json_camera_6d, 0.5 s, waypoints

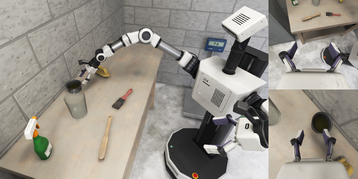R -359 -73 1164, -65 68 35, -49 -72 49, 61. L 231 136 511, -62 22 75, 52 -60 60, 96. Camera 1693, 0 -76 -65
{"right": {"position": [-0.359, -0.073, 1.164], "rotation": [-0.583, -0.143, -0.800, -0.492, -0.721, 0.488], "gripper": 0.061}, "left": {"position": [0.231, 0.136, 0.511], "rotation": [-0.585, -0.766, -0.265, 0.518, -0.605, 0.605], "gripper": 0.096}}

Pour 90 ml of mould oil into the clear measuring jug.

{"right": {"position": [-0.402, -0.023, 1.186], "rotation": [-0.587, -0.138, -0.797, -0.495, -0.718, 0.489], "gripper": 0.031}, "left": {"position": [0.230, 0.136, 0.511], "rotation": [-0.584, -0.767, -0.266, 0.518, -0.605, 0.605], "gripper": 0.096}}
